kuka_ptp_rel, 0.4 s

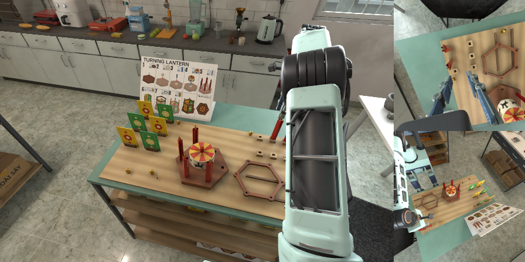R joints -10 53 -28 54 22 78 74, 675 -27 227, 0 0 -100, -100 -6 0, 40. Torso joints 401. Base. Camera -1 155 719, 68 17 -71, 25 -97 0

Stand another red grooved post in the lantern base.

PTP_REL {A1 4.27, A2 7.01, A3 0.48, A4 -11.11, A5 1.20, A6 3.68, A7 2.47}
